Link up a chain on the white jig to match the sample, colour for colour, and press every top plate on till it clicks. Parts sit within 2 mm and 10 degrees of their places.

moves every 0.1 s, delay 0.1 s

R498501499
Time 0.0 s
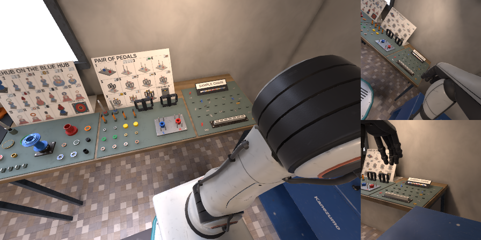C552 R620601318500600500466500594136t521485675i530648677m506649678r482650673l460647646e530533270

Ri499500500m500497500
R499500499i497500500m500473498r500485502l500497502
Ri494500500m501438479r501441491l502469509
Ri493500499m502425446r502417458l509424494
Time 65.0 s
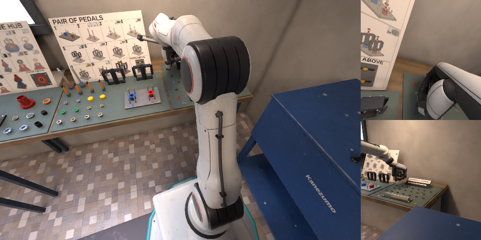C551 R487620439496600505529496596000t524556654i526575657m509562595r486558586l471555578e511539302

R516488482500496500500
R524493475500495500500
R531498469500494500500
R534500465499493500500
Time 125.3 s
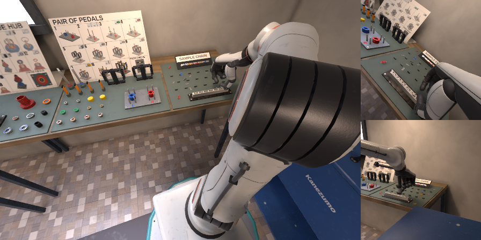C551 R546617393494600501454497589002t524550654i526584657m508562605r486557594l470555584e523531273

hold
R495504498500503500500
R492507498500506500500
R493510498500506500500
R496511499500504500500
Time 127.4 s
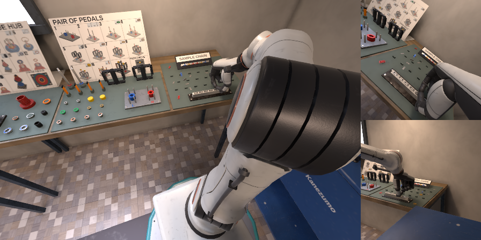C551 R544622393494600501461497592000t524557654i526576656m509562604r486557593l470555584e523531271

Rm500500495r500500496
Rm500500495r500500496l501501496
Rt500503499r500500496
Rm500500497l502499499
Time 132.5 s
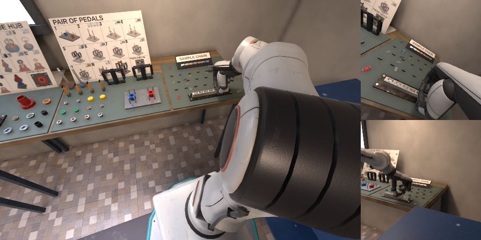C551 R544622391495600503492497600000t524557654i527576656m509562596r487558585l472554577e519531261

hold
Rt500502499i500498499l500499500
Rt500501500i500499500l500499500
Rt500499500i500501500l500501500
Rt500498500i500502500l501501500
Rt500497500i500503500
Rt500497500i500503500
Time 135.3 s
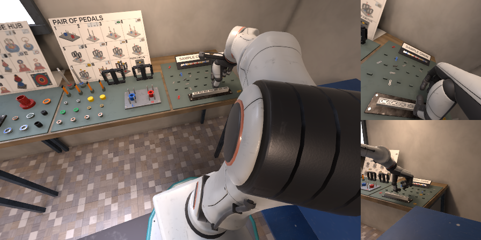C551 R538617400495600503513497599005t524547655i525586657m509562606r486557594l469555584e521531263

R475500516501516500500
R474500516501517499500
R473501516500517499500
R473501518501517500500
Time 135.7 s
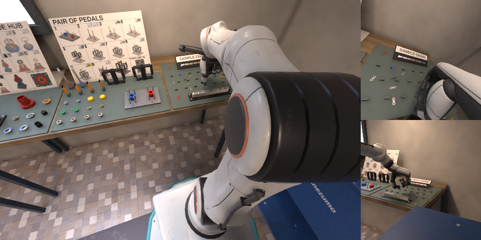C551 R528616407496600505537497593005t524547655i525586657m509562606r486557594l469555584e521531270

R474501518501517500500
R474501517500517500500
R473501516500517500500
R474502516500517500500
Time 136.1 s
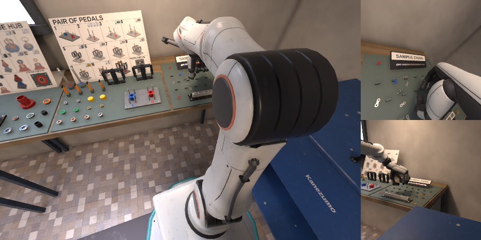C551 R517616415498600506560497580005t524547655i525586657m509562606r486557594l469555584e518532282

R474502517500517500500
R475503517500516500500
R478505514500514500500
R482509511499511500500
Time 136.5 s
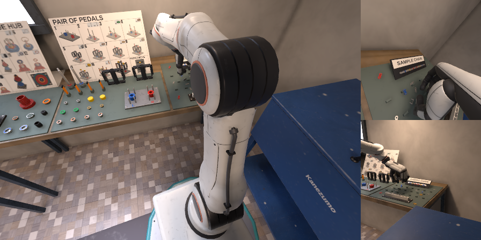C551 R506617423499600507579496562005t524547655i525586657m509562606r486557594l469555584e511537297

R489508506499507500500
R495505502
hold
hold
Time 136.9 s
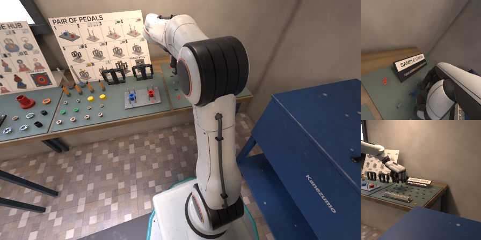C551 R503620425500600506584497554005t524547655i525586657m509562606r486557594l469555584e509539301

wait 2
R500500499
R500499499
hold
R500500499
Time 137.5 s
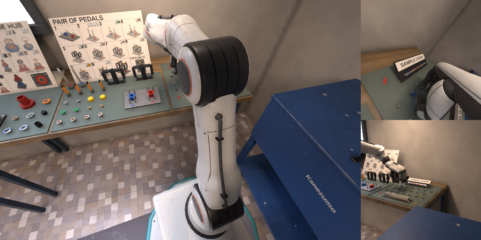C551 R503619425500600506584497555005t524547655i525586657m509562606r486557594l469555584e509539301

hold
hold
R499505500500505500500
R498511501500511500500
R497515502500514500500
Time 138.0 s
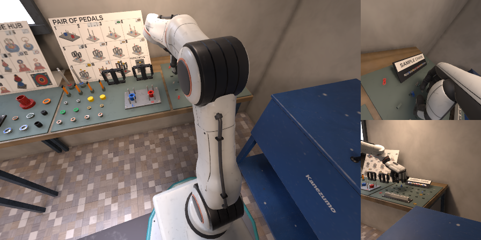C551 R503621426500600506586497550005t524547655i525586657m509562606r486557594l469555584e508540304

R498515501500514499500
R499514500500510499500
R499512500500505500500
R499509499
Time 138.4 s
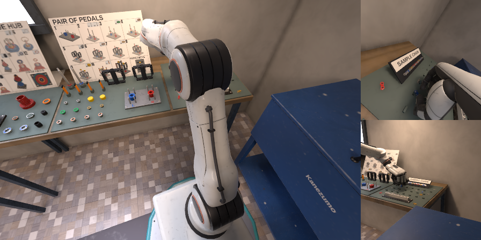C551 R503627426502600506594496535005t524547655i525586657m509562606r486557594l469555584e505544310

R499506499
R499503499
hold
hold
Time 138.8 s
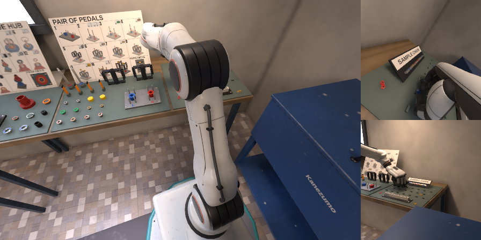C551 R502629426501600506594497534005t524547655i525586657m509562606r486557594l469555584e505544310

hold
Rt500506500i500495500
hold
Ri500495500
Rt500503500i501495500
Ri501494500
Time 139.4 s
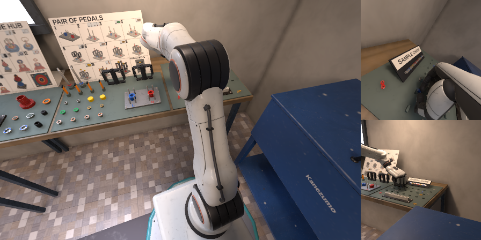C551 R502629426501600506594497534000t524553655i526581657m509562606r486557594l469555584e505544310

Rt500498500i500499500
Rt501501498i500499498m500500499r500500499l501500499
Ri500499498m500499495r500500496l501501496
Ri500498499
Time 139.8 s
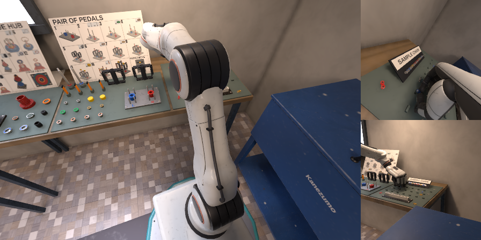C551 R502629427501600506594497534000t524553654i526579656m509562605r486557593l470556584e505544310

Rt500501500m500500495r500500496l500500496
Rm500500496r500501496l500501497
Rt500501500m500501497
Ri500499500r500501498
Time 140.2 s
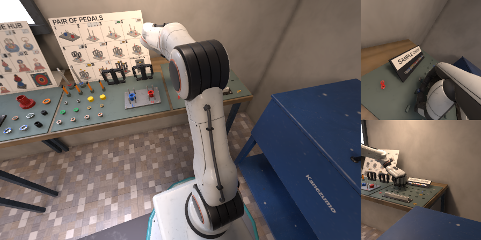C551 R502629426501600506594497534000t524554654i526577656m509562598r486558588l469557578e505544310

hold
Rt500502500m500500499
Rl501499500
hold
hold
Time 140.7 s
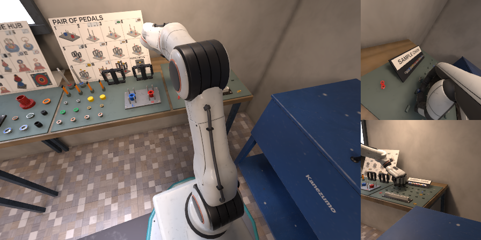C551 R502629426501600506594497534000t524554654i526577656m509562597r486558587l470556578e505544310

Rl501499500
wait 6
R500501496
R501501493
R498500492
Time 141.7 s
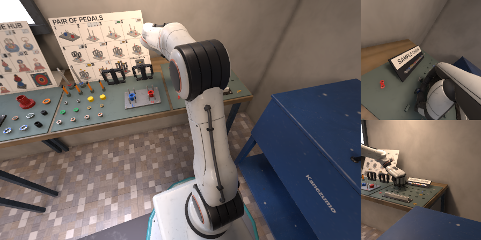C551 R503629425501600506594497534000t525555654i526577656m509562597r486558587l470556578e505543309

R493500492l500499500
R488500492
R486500492
R485500493l501499500
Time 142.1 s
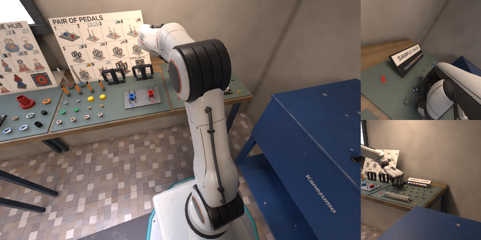C551 R499629422501600506594497534000t525556654i526577656m509562597r486558587l470555578e504543307

R485501494
R487501494l501499499
R489501495
R492500496
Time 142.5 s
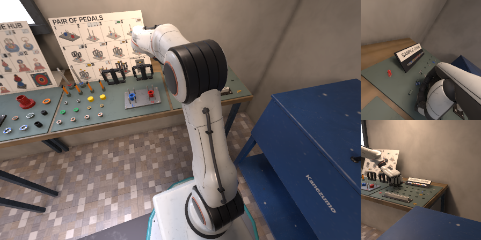C551 R493629420501600506594496534000t525556654i526577656m509562597r486558586l470554578e502543307

R494500497
hold
R498501498
hold
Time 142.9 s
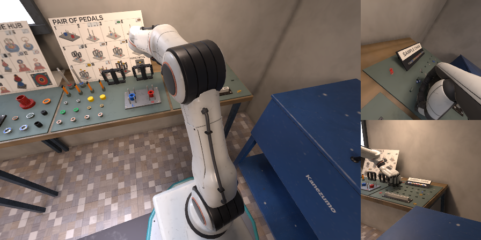C551 R492629420501600506594497534000t525556654i526577656m509562597r486558586l470554577e502543307

hold
Rt500497501i500504501m499500504r500499503l500502506
Rt500493501i499508501
Rr500500503l500501505
Ri499505500m500500503r500500503l500500502
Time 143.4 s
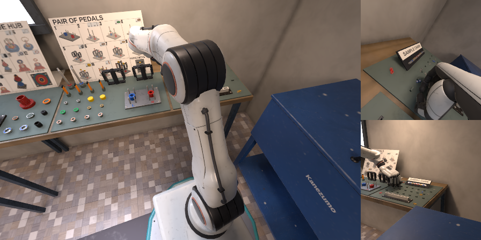C551 R492629420501600506594497534001t525550655i526583657m509562600r486557590l470555583e502543307

Rt500498500i499503500m500500503r500500503l500500502
Rm500500503r500500503
Ri500500499m500500503
Ri500499500
R499499499i500499500
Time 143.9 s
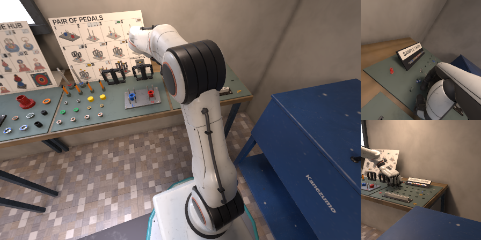C551 R492629420501600506594497534004t524548655i525586656m509562605r486557593l469555585e502543307

R499495499
R499491499
R499487498500498500500
R499485496500496500500
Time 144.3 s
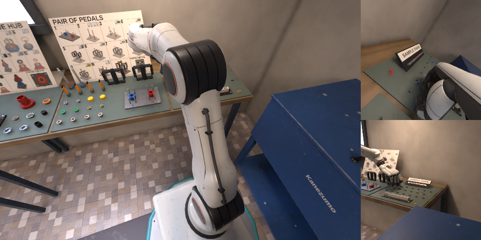C551 R492625419501600506593497535004t524548655i525586657m509562605r486558593l469555585e502542306

R499488495500496500500
R499493495
R499497496500499500500
hold
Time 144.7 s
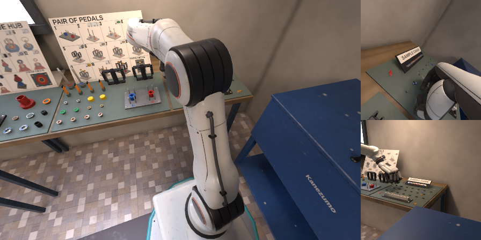C551 R491621418501600506592497539004t524548655i525586657m509562605r486558593l469555585e504540303

hold
hold
R501500501500492499500t500497500i500503500
R503500503500484499500
R504500503501481500500t500497500
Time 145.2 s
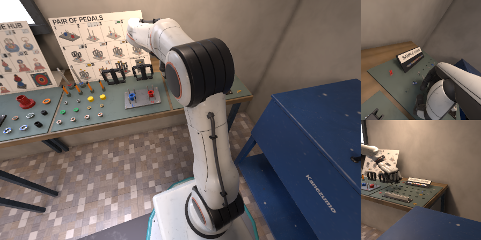C551 R492621418501600506588496547007t524546655i525587657m509562605r486558593l469555585e505539301

R504500503501481501500
R504500504501481500500
R504499504501481500500
R504500503501481500500
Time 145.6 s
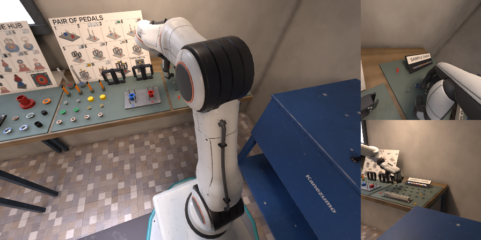C551 R494622421499600506572497570009t524545655i525589657m509562605r486558593l469555585e510536295

R505499503501481501500
R504500503500482501500
R504500504501481500500
R504500504501481500500
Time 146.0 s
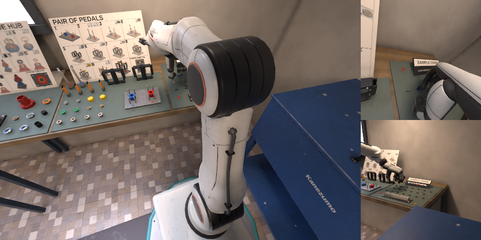C551 R495622422497600504549497587009t524545655i525589657m509562605r486558593l469555585e514534290

R505499503501481501500
R504499503501481501500
R504500503501481501500
R504501504500482500500
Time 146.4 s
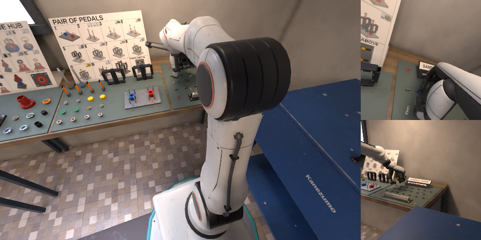C551 R497621424496600504522497597009t524545655i525589657m509562605r486558593l469555585e517534289

R504500504501482500500
R503500504501481501500
R504500504501481501500
R504500504500481501500
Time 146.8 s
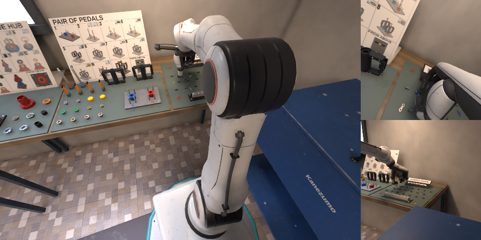C551 R499621426496600503494497600009t524545655i525589657m509562605r486558593l469555585e518534291

R504500504500481501500
R503500504500482501500
R503500503500483501500
R501500501500489501500
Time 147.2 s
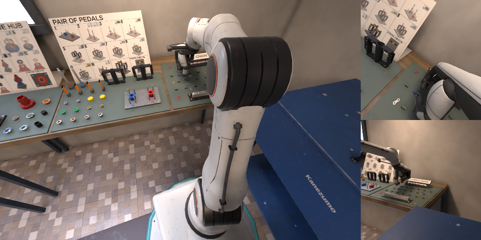C551 R501621429495600501467497594009t524545655i525589657m509562605r486558593l469555585e520536296

R500500500
hold
hold
hold
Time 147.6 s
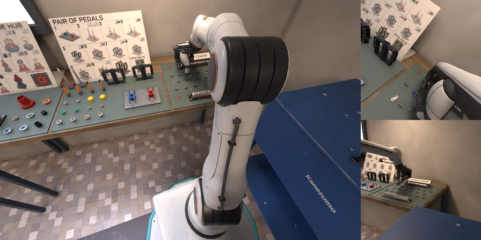C551 R502621429494600501461497592009t524545655i525589657m509562605r486558593l469555585e521536297

hold
R499501498
R499502498
hold
hold
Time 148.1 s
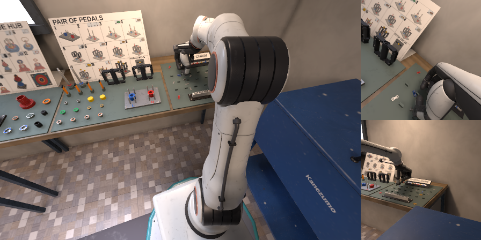C551 R502622429494600501461497592009t524545655i525589657m509562605r486558593l469555585e521536297

hold
R494505500500503500500
R490511500500506500500
R490516500500506500500
R493516500501505500500
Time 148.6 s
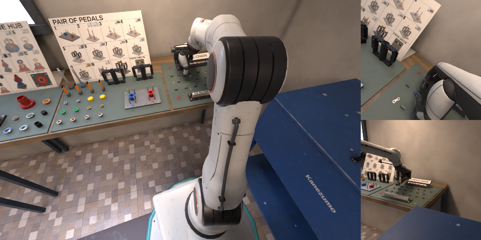C551 R499625429494600501466497594009t524545655i525589657m509562605r486558593l469555585e520536297

R496513499
R498508498
R499504499
R499503499
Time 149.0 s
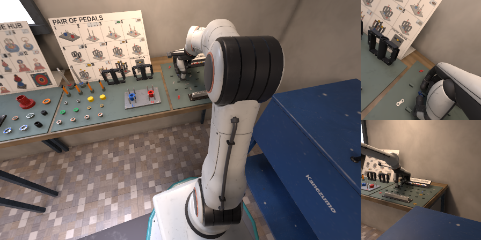C551 R498629429494600502469496595009t524545654i525589657m509562605r486558593l469555585e519536298

Ri499500500
hold
Rt500504501i500497500
R499501499t500505500i501495500
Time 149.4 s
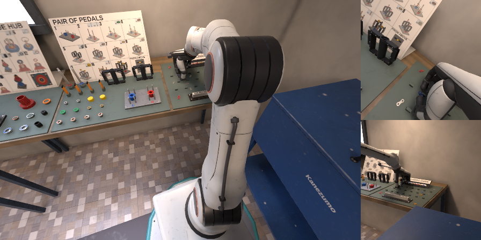C551 R498629430494600502469496595008t524545654i525588656m509562605r486558593l469555585e519536298

R499499499
Rt500503500i500495500
Ri500495500
Rt500502500i500495500
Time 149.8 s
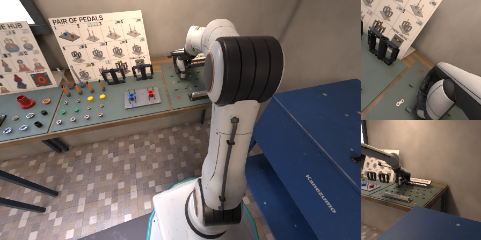C551 R498629429494600502469496595001t524550654i526582657m509562605r486558593l469555585e519536298

Rt500503500i501495500
Rt500504500i501495500
Rt500499500i501495500
Rt500501499i500499499m500500499l501500499
